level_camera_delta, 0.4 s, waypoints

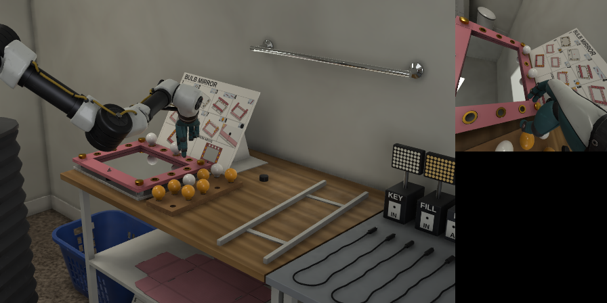R -146 662 1875, 0 100 0, -14 0 99, 49, tips 15 15 124, 24 79 125, 6 79 126, -10 40 66, -21 39 59. Base. Camera 779, 0 34 94, 100 1 0

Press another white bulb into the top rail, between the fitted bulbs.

R519511419500489501499t499499500i500500500m500500500r500500499l500500500 B500500500
